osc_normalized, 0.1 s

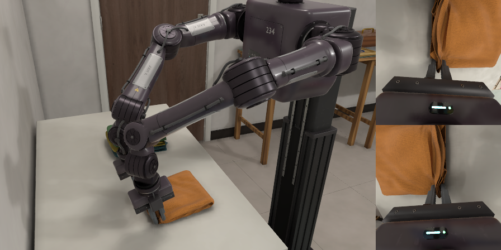R 526 -23 20, -23 9 -97, 97 0 -23, 12. L 528 125 20, -22 -9 -97, -98 0 22, 12. Base. Camera 774 839 685, -38 -81 -44, -91 42 1

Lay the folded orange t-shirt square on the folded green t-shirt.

[-0.003, 0.001, 0.002, 0.000, 0.000, 0.000, 0.85, -0.005, 0.000, -0.001, 0.000, 0.000, 0.000, 0.83, 0.000, 0.000, 0.000]
